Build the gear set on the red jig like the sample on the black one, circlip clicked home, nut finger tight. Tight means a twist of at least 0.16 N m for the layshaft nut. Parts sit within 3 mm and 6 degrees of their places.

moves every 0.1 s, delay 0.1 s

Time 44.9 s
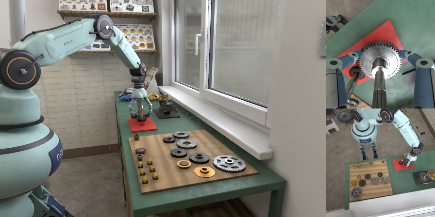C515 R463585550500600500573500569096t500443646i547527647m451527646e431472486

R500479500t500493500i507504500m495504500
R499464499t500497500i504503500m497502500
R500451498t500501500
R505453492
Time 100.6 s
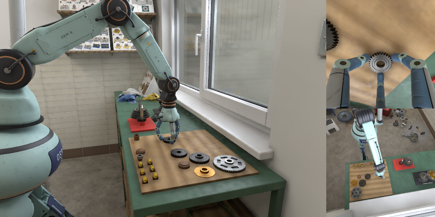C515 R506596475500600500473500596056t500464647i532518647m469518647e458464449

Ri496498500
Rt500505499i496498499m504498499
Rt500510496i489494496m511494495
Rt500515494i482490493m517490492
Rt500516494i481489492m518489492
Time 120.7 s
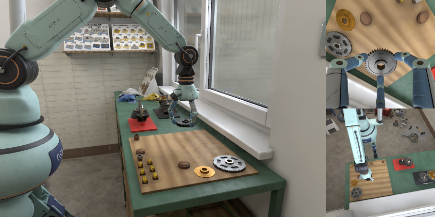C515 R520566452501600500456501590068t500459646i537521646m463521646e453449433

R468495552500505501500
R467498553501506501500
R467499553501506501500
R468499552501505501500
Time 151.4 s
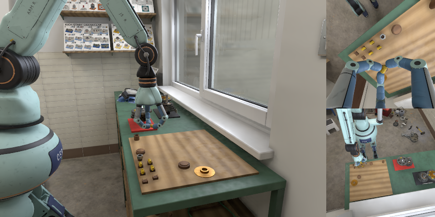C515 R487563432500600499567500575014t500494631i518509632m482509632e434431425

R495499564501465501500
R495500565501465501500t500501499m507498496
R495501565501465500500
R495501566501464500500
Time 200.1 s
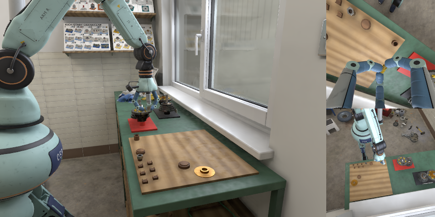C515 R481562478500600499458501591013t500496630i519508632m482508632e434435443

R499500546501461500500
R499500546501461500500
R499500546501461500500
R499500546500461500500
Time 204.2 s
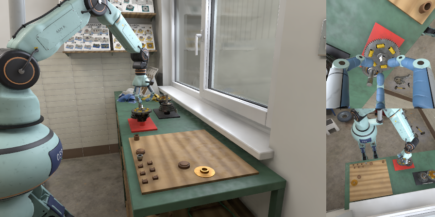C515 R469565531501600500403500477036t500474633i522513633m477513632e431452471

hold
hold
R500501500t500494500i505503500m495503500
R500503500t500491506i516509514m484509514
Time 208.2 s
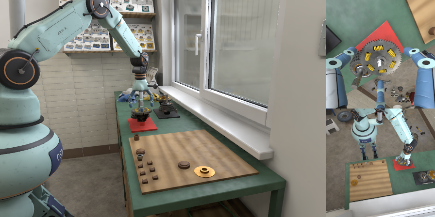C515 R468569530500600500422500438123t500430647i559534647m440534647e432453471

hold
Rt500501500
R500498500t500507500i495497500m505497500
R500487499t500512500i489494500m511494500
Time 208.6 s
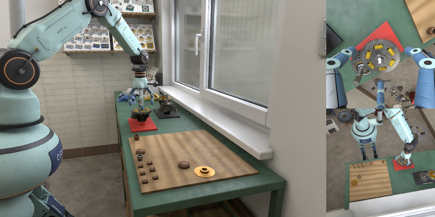C515 R468568530500600500422500438119t500433646i559533647m442534646e432453471

R502476496t500511500i489494500m511494500
R508478484500502500500t500507500i489494500m511494500
R516487469500505500500t500504500i489494500m511494500
R523494456500510500500t500504500i489494499m511494499
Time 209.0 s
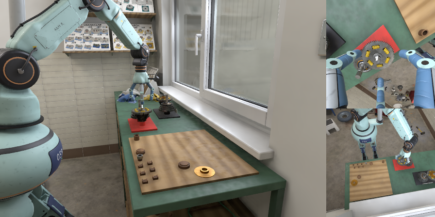C515 R472560524500600500420500441090t500444646i545526647m455526646e431446465

R528498447500516500500t500506500i490494495m510494495
R530500443500521500500t500508500i490494490m510494490
R529500442499522500500t500510500i489494488m511493488
R529500443499522500500t500512494i490494491m510494491
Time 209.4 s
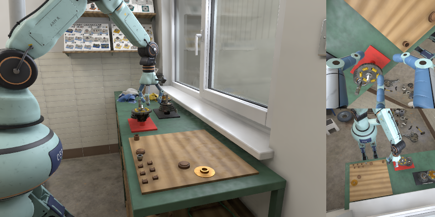C515 R484559503500600501408500462066t500451646i532519640m468519639e435442456

R530500442499523500500t500512490i496498495m504498495
R530500444499522500500t500512487i497498498m503498498
R530500442499522500500t500510492
R530500442499522500500t500508500i491495496m509495496
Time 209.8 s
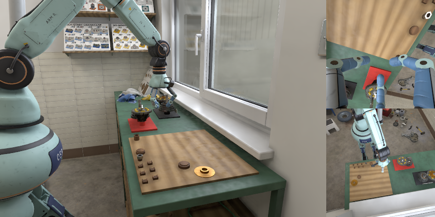C515 R499559475499600501400499499043t500469634i525514633m475514632e441440441

R530500442499523500500t500494505i499499500m501500500
R529500443499523499500t500497501
R530501443499522499500t500500496i503502502
R530502444500522500500t500505495m498501501
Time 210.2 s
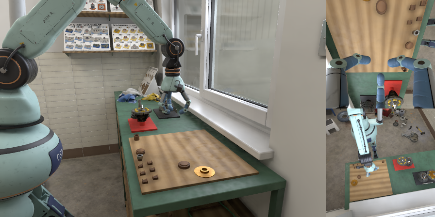C515 R513559449500600500406500533042t500468635i524513632m477514632e447442431

R530505443500522500500t500501498i498499499m502499499
R529511444499522500500t500507496i488493493m512493493
R528519445499523500500t500502499i501500500m499500500
R526529451499523499500t500501500i504502502
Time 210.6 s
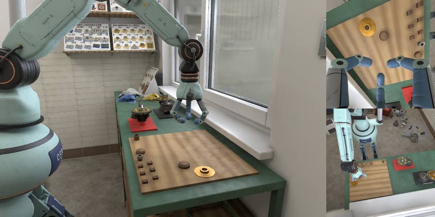C515 R526564425499600501423499564028t500474631i517510629m482510629e456450420

R522539459499521499500
R517549469499518499500m497502502
R511553479499515499500
R506543490500509499500
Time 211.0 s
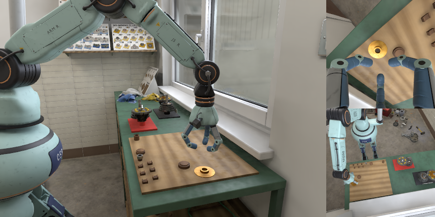C515 R533581411499600500442499581039t500472632i524514633m476514632e465461415

R502531498500504499500
R500516501499504499500
R500505501500505500500
R500500500500503500500
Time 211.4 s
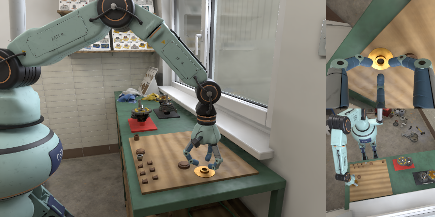C515 R534592410500600500450500587040t500472632i524514633m476514633e470471413

R500500500
hold
hold
R500509500
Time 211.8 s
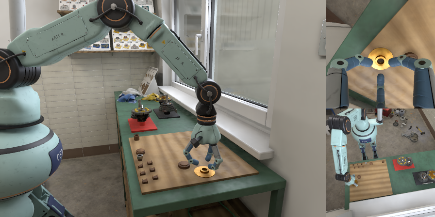C515 R534592410500600500451500587040t500472632i524514633m476514633e470471413

R500516500
R500516500
R500511500
R499506500
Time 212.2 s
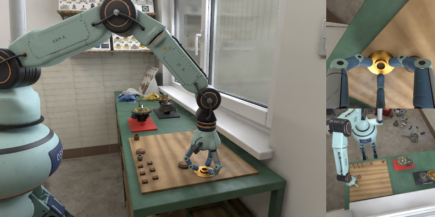C515 R534599410500600500451500587040t500472632i524514633m476514633e472475413

hold
hold
R500502500t500506500i490495500m510494500
R500503500
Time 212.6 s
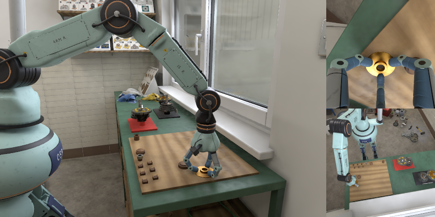C515 R534599410500600500451500587039t500472632i524514633m476514633e472475413

Rt500505500i496498500m504497500
Rt500503500
Rt500498500i499500500m501500500
Rt500501498i494497497m506497497
Rt500504497i490494494m511494494
Rt500507496i487493492m513493492
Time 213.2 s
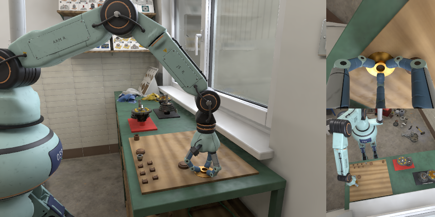C515 R534599410500600500450500587025t500478632i517510632m483510632e472476413

Ri488494494
Rm511494494
hold
R500500500
R500494500
R500486500
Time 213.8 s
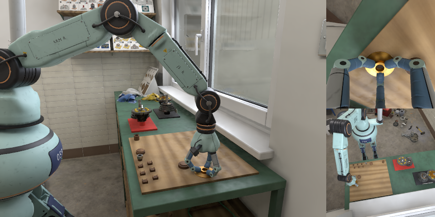C515 R534599410500600500450500587024t500478631i517509632m483509632e472475413

R499472501
R497460505500501500500
R492452516500502500500
R486451528500502500500
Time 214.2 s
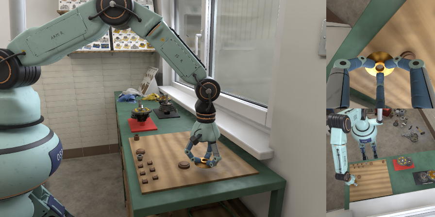C515 R533585411500600500452500587024t500478631i516509632m483509632e466463415

R480459539500502501500
R475468548500503501500
R472479553500504501500
R472487555500503501500
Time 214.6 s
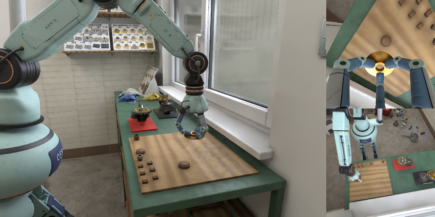C515 R524569429501600500455501589024t500478631i516509632m483509632e455449424

R472494556501503501500
R471497556501503500500
R470499557500503500500
R470500558500504501500
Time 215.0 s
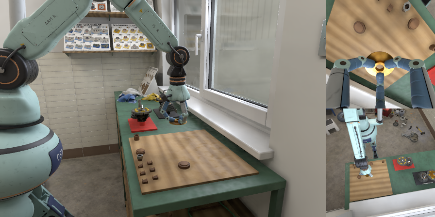C515 R510566453501600500460501592024t500478631i516509632m483509632e448444435

R471500557501504501500
R471500556501503501500
R471500557501503500500
R471500558501503500500
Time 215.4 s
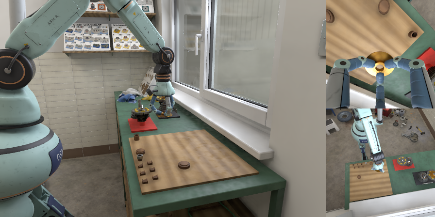C515 R497566478500600499465501594024t500478631i516509632m483509632e442443447

R471499556501503501500
R471500556501503501500
R471500556500503500500
R471500556500503500500
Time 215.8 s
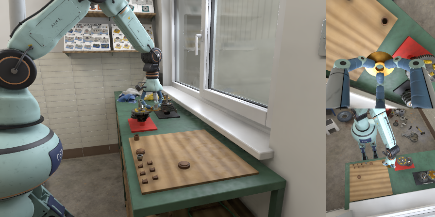C515 R483567503500600500469500595024t500478631i516509632m483509632e437446458

R472500555501503501500
R474500551501502501500
R480500539501501500500
R486499526
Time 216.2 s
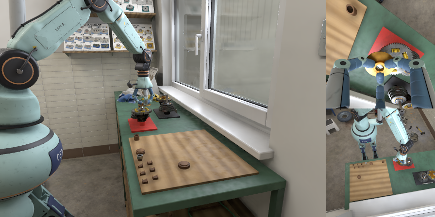C515 R472567523500600499473501596024t500478631i516509632m483509632e433450467

R493500513
Rt500506497i489494493m512495493
R500500500
hold
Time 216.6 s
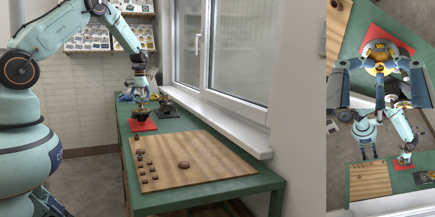C515 R468567531500600500473500596024t500478631i517509632m483509632e431452471

R500500500
R500505501
R499510501
R499512500
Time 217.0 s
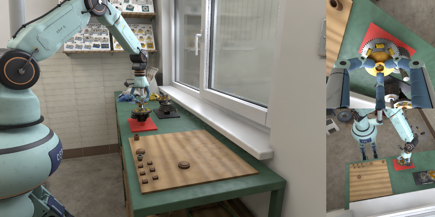C515 R468568531500600500473500596024t500478631i517509632m483509632e432453472

R499511500
R500509500
R500508500
R500507500
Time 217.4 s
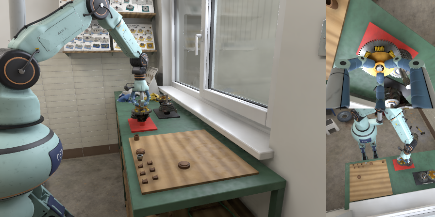C515 R468573531500600500473500596024t500478631i517509632m483509632e432455473

R500506500
hold
hold
hold
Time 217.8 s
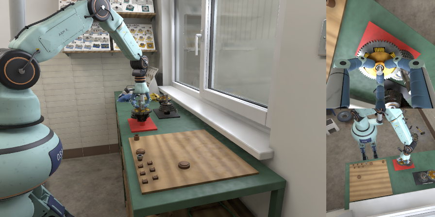C515 R468575531500600500473500596024t500478631i517509632m483509632e433456474

Rt500503499i494497497m506498497
Rt500499500i499500500m501500500
Rt500498500i502501500m498501500
Rt500496500i504502500m497502500
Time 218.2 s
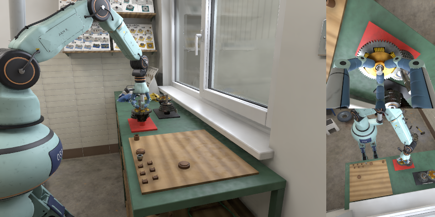C515 R468575531500600500473500596025t500477632i517509632m483509632e433456474

R500499500t500496500m497502500
R500497500i503502500
R500490500t500499500i503502500m497502500
R500483499t500501500
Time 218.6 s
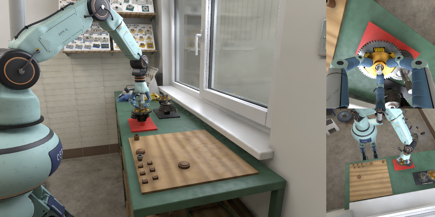C515 R468574531500600500473500596033t500473632i520511632m479511633e433456473

R500476493i502502500
R501474485500501500500m499501500
R502482468500503500500
R503494453499505500500t500500501
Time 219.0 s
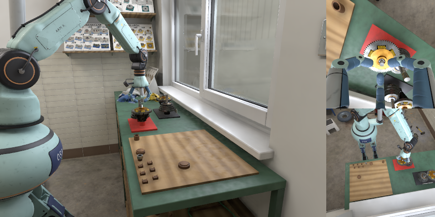C515 R468564526500600501474499597036t500474632i523513632m477513633e430447466

R504499443499506500500
R504500440500507501500
R504500438500508501500
R504500438499508500500
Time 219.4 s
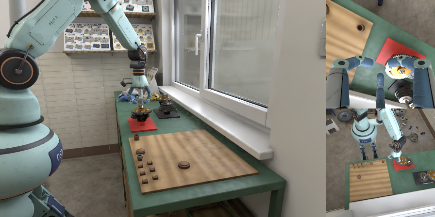C515 R471563501500600501484499599037t500474633i523513632m477513633e430437452

R504500439499508500500
R504501439499508500500
R504502438499509500500
R504503439499509500500
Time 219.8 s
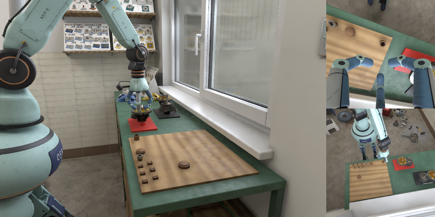C515 R473563474500600501496499600037t500474633i523513632m477513633e430431439

R505507441499508500500
R505513440499508500500
R504523444499508500500
R503532449499508500500
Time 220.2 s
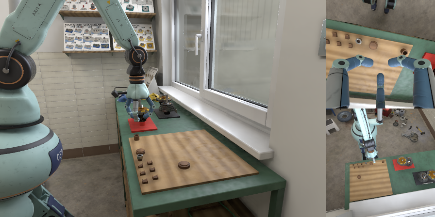C515 R475567448500600501509499600037t500474633i523513632m477513633e434431430

R503540460499507500500
R503545473499506500500
R502539486
R501528495499502499500
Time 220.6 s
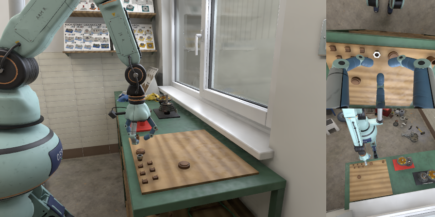C515 R477585432499600501519499598037t500474633i523513632m477513633e448442427

R500515498499504499500
R499505500499505500500
R500500500500503500500
hold
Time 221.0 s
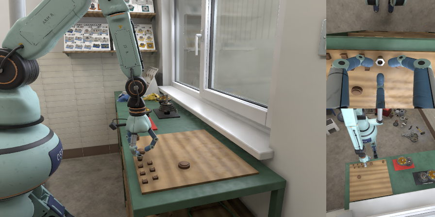C515 R477590432500600500524500597037t500474633i523513632m477513633e451444427

hold
hold
R501508500500501500500
R501516500500502500500
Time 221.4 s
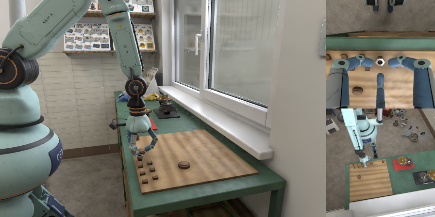C515 R477591432500600500524500597037t500474633i523513632m477513633e452446427

R501516499
R501511500
R500505500
hold
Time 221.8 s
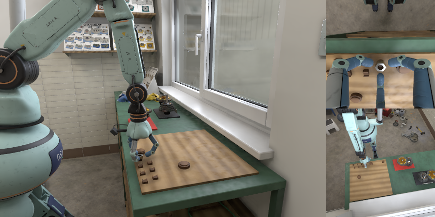C515 R477597431500600500526500597037t500474633i523513632m477513633e455449428

hold
hold
R500501500t500505500i496498500m505498500
R500502500
Rt500505500i496498500
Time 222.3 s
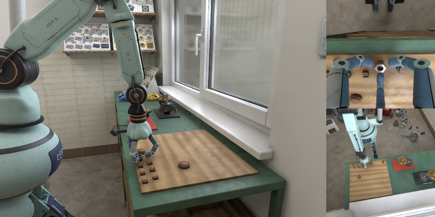C515 R477597431500600500526500597033t500476633i522512632m479512633e456450428

Rt500503500i496498500m504497500
Rt500503500i496498500m504497500
Rt500503500i496498500m504497500
Rt500504500i496497500m505498500
